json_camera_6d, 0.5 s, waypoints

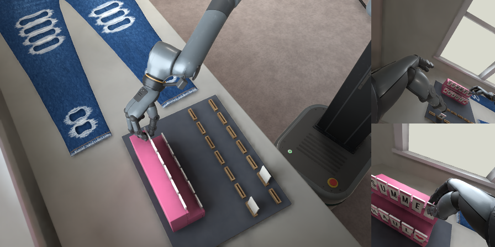R -110 29 900, 13 80 58, -85 40 -36, 3, tips 17 35 123, 24 56 124, 6 53 124, -14 43 56. L 412 90 566, -76 -11 64, 48 -77 43, 96, tips 17 13 122, 29 -106 124, 6 -107 125, -18 -107 121. Camera 946, -4 -51 -86
{"right": {"position": [-0.110, 0.029, 0.900], "rotation": [0.517, 0.446, -0.730, -0.846, 0.398, -0.355], "gripper": 0.003, "thumb": [0.017, 0.035, 0.123], "index": [0.024, 0.056, 0.124], "middle": [0.006, 0.053, 0.124], "ring": [-0.014, 0.043, 0.056]}, "left": {"position": [0.412, 0.090, 0.566], "rotation": [-0.445, -0.631, -0.635, 0.479, -0.767, 0.427], "gripper": 0.096, "thumb": [0.017, 0.013, 0.122], "index": [0.029, -0.106, 0.124], "middle": [0.006, -0.107, 0.125], "ring": [-0.018, -0.107, 0.121]}}

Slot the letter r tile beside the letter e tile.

{"right": {"position": [-0.108, 0.016, 0.887], "rotation": [0.518, 0.446, -0.730, -0.845, 0.398, -0.356], "gripper": 0.043, "thumb": [0.017, 0.014, 0.123], "index": [0.027, 0.078, 0.124], "middle": [0.006, 0.077, 0.124], "ring": [-0.014, 0.042, 0.063]}, "left": {"position": [0.412, 0.090, 0.566], "rotation": [-0.444, -0.631, -0.636, 0.478, -0.767, 0.427], "gripper": 0.096, "thumb": [0.017, 0.013, 0.122], "index": [0.029, -0.106, 0.124], "middle": [0.006, -0.107, 0.125], "ring": [-0.018, -0.107, 0.121]}}
